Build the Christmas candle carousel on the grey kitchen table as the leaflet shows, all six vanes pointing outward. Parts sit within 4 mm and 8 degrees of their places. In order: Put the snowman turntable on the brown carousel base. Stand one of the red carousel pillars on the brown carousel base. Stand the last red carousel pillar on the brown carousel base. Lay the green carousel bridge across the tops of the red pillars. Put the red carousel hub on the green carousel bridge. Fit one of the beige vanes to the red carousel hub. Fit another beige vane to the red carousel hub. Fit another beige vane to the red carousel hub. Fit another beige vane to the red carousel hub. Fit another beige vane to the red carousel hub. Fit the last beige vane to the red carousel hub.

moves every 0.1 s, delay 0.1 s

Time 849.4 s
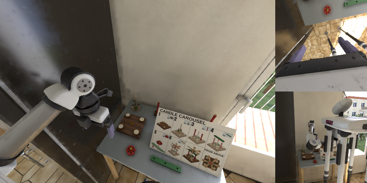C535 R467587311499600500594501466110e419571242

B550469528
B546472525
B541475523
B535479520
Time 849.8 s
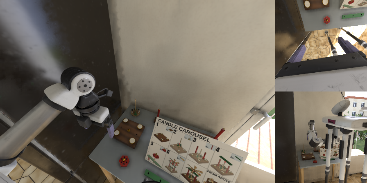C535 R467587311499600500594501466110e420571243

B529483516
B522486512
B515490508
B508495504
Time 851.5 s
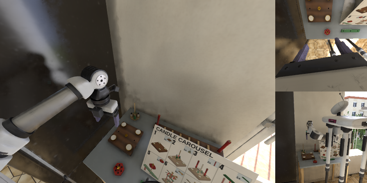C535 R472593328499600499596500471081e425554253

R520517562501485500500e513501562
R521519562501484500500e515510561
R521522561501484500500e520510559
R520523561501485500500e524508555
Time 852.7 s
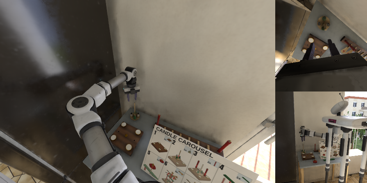C535 R497622400500600499596500528044e456565318

R505516511
R502514504
R500509501
hold
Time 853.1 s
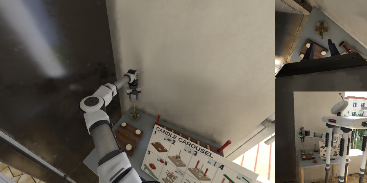C535 R499629405500600500596500529044e461569323

hold
hold
hold
R502516501
R504531502
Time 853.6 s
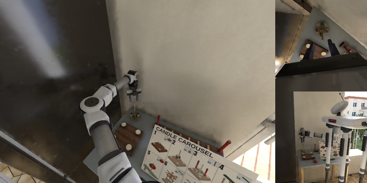C535 R499630406500600500596500529044e461569323

R504537502
R502532501
R502525500
R501518500
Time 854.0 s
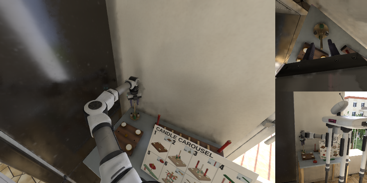C535 R500643406500600500596500529044e462576324

R500513500
R500509500
R500505500
hold
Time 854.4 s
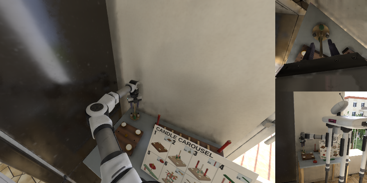C535 R501650406500600500596500529044e462579324

hold
hold
R500499500500500500460
R500500500500500500460
R500500500500500500460
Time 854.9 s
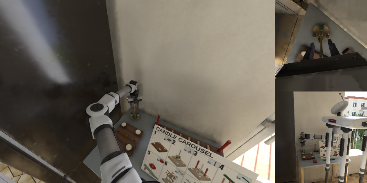C535 R501650406500600500596500529042e462579324

R500500500500500500466
hold
hold
hold
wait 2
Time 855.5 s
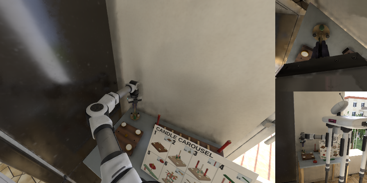C535 R501650406500600500596500529007e462579324

hold
R500491499
R500481497
R499472490500501500500
R498467480500504500500
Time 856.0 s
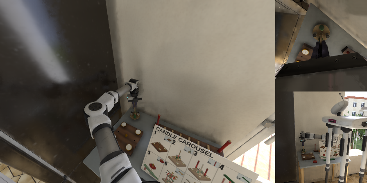C535 R501645405500600500596500528007e462577324

R495464466500510500500
R493465455499515500500
R488472448499518500500
R484480444499519500500
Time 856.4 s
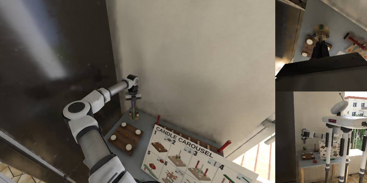C535 R498630390500600501599500512007e451568314

R481492443499519499500
R480501445499518499500
R482508452499513500500
R484511461499508500500
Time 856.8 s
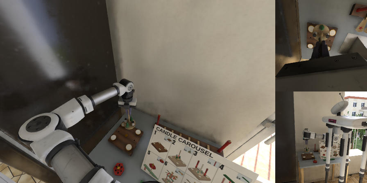C535 R490627366500600500599500486007e436565296

R488512471
R492511480
R496512490500501500500
R499513497
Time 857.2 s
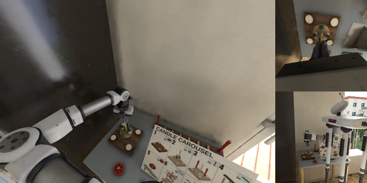C535 R485632355500600500598500481007e430566284

hold
R500503500
R500500500
hold
hold
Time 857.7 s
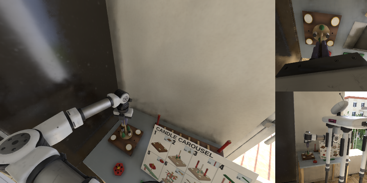C535 R485635355500600500598500480007e429568283

R499500500
R498501499500499500500
R498503499
R499504500
R500505500
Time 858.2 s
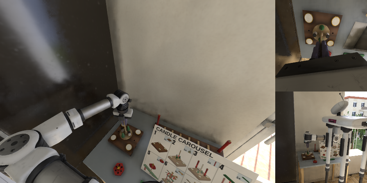C535 R485636354500600500598500481007e429568283

R500506500
R500506500
R500506500
R500505500
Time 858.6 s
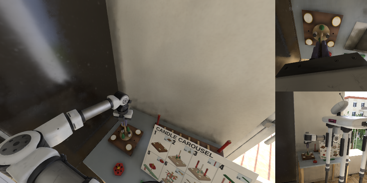C535 R485639354500600500598500481007e429570283

R500505500
R500505500
R500506500
R500506500
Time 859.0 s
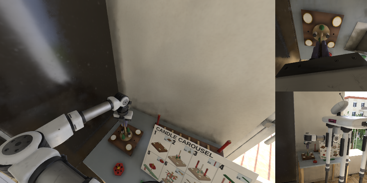C535 R485641354500600500598500481007e429571283

R500504500
hold
hold
R500501500500500500521
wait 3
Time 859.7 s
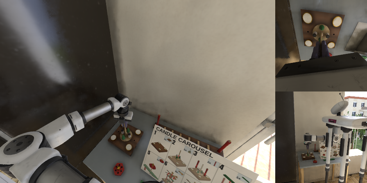C535 R485642354500600500598500481007e429571283

hold
hold
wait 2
R500485500
R500470500500500500518
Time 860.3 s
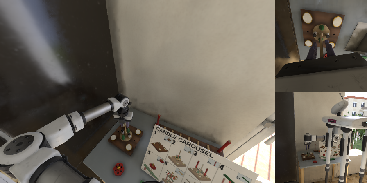C535 R485643354500600500598500481028e429572283

R500462500
R501462501
R507467504
R517473509500499500500
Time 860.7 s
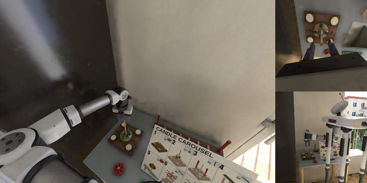C535 R485628355500600500598500481046e429564282

R532478515500497500500
R545483520500495500500
R554488521500494500500
R560493519500493500500
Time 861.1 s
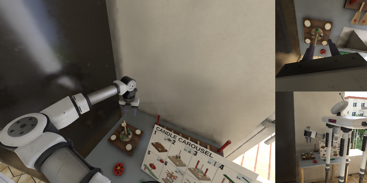C535 R498618360500600500599500485046e436559293

R562501517500492500500
R561509516500492500500
R557518516500493500500
R552525517500494500500
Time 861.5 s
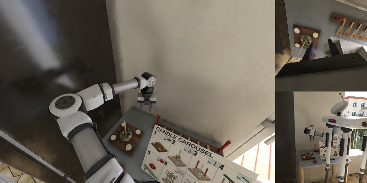C535 R524618368500600500600500496046e452557312

R544527516500496499500
R535526515501498499500
R525522512
R516519509
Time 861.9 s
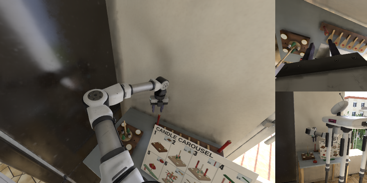C535 R543629375500600499600500503046e467562325

R508516505500500500500
R502514501
R500508500
hold
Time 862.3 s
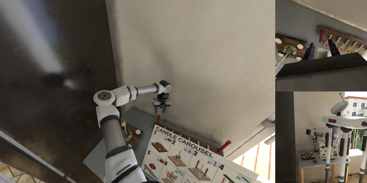C535 R548636377500600499600500503046e472566328

R500500500
hold
hold
R500512500
R500522499
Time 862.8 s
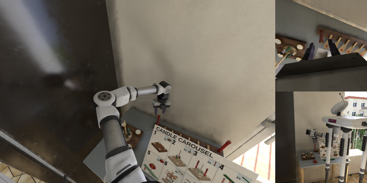C535 R548637377500600500600500503046e471567329

R501522500
R501516500
R500512500
R500509500500500500460
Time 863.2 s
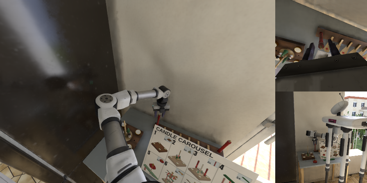C535 R548645377500600500600500503046e472571329

R500505500500500500460
R500501500500500500460
hold
R500500500500500500463
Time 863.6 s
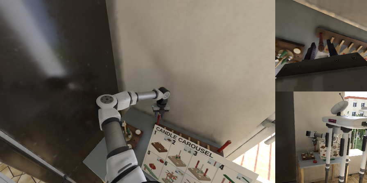C535 R548647377500600500600500503030e472572329

hold
hold
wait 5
R500494500
R500488500
